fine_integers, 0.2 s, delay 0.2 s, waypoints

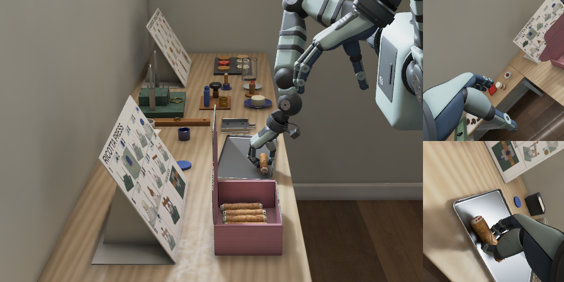R 396 -280 870, -13 -14 -98, 99 5 -14, 21, tips 13 23 104, 17 57 105, 4 57 105, -10 56 102. L 335 466 1348, 0 0 -100, -100 0 0, 81, tips 13 10 103, 18 -89 104, 3 -89 105, -11 -90 102. Base. Camera 491 1387 1638, 3 -92 -39, -100 -3 -2
39598,-27954,87044,-21433,-22729,3014,2063,1303,2348,10378,1744,5668,10510,361,5674,10489,-1019,5593,10192,33459,46616,134818,22197,-22207,-10,8060,1262,1029,10332,1774,-8900,10427,336,-8950,10526,-1055,-9013,10209,0,0,0

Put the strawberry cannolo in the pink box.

39598,-27954,88544,-21435,-22726,3011,414,1293,3299,10182,1689,5072,10399,364,5371,10411,-992,5448,10145,33430,46648,134823,22204,-22212,3,8060,1262,1029,10332,1774,-8900,10427,336,-8950,10525,-1055,-9013,10209,-4,67,2
